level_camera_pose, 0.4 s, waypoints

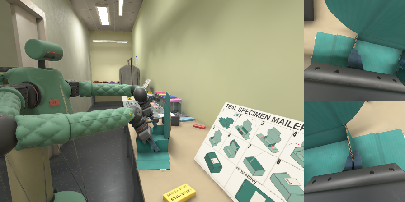R 20 382 788, 54 84 1, 1 0 -100, 2. L 16 327 1014, 42 91 0, 2 0 -100, 0. Base. Camera 404, 0 17 99, 100 1 0
R505595447554584501501500400002 L504582504542591500502500400000 B500500500

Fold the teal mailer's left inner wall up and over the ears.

R505597447555584500501499400000 L502576508542591500502500400000
